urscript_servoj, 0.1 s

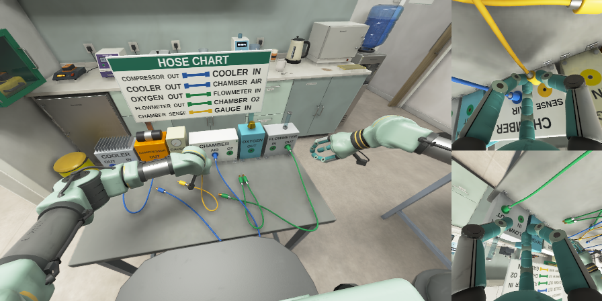R joints 68 84 -75 106 107 -56 -74, 497 -435 1027, 51 29 -81, -34 93 12, 18, tips 0 -34 146, 8 4 147, -7 4 147. L joints 66 18 -87 96 61 -89 21, 589 14 906, 56 -10 -83, 0 99 -12, 7, tips 0 24 145, 5 -2 147, -5 -2 147. Torso joints 445. Base. Camera 107 -15 1483, 70 -11 -70, -15 -99 0
servoj([1.1814, 1.4704, -1.3092, 1.8547, 1.8619, -0.9698, -1.2885]) # right
rq_move(223) # right
set_thumb([0.000, -0.034, 0.146]) # right
set_index([0.008, 0.004, 0.147]) # right
set_middle([-0.007, 0.004, 0.147]) # right
servoj([1.1562, 0.3227, -1.5244, 1.6731, 1.0580, -1.5596, 0.3700]) # left
rq_move(243) # left
set_thumb([0.000, 0.024, 0.145]) # left
set_index([0.005, -0.002, 0.147]) # left
set_middle([-0.005, -0.002, 0.147]) # left
set_torso([0.445])
set_base([0.000, 0.000, 0.0000])

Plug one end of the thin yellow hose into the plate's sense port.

set_thumb([0.000, -0.035, 0.147]) # right
set_index([0.007, 0.004, 0.146]) # right
set_middle([-0.007, 0.004, 0.146]) # right
servoj([1.1995, 0.3223, -1.5008, 1.5891, 1.1516, -1.4927, 0.2245]) # left
rq_move(190) # left
set_thumb([0.000, -0.004, 0.129]) # left
set_index([-0.032, 0.019, 0.108]) # left
set_middle([0.033, 0.018, 0.108]) # left
set_base([0.000, 0.000, -0.0003])
